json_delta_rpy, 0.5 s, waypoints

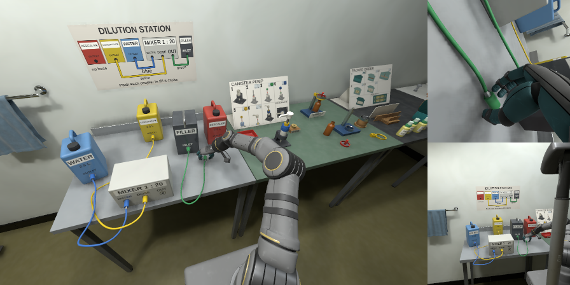R 626 8 17, 35 -1 -94, 27 96 8, 31, tips 13 17 104, 20 61 106, 5 61 105. Base. Camera 21 135 658, 73 -21 -65, -27 -96 0

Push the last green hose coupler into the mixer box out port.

{"arm": {"position": {"x": 0.6, "y": -0.3, "z": -3.9}, "rotation": {"roll": -0.1, "pitch": -0.1, "yaw": 0.0}, "grip": 0.29, "thumb": {"thumb_x": -0.1, "thumb_y": 4.2, "thumb_z": 0.9}, "index": {"index_x": 0.0, "index_y": -6.0, "index_z": 0.0}, "middle": {"middle_x": 0.0, "middle_y": -5.0, "middle_z": 0.0}}, "base": {"forward": -0.1, "left": 0.1, "turn_left": 0.0}}
